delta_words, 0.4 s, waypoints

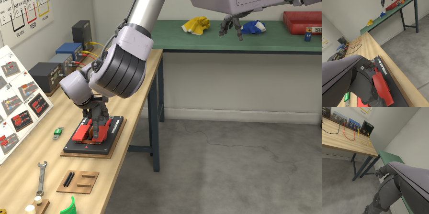R 318 521 1737, 0 100 0, -64 0 77, 96, tips 15 -12 123, 26 105 124, 5 106 125, -16 106 122, -40 102 103. L -222 631 1101, 6 100 0, -10 1 -99, 96, tips 15 12 123, 26 -105 124, 5 -106 126, -11 -40 65, -27 -38 59. Base. Camera 704, -1 46 89, 100 3 0

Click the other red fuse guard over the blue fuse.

R right 0 L left 10 up 39 away 14t500500500i500500500m500501500r500500500l500500500
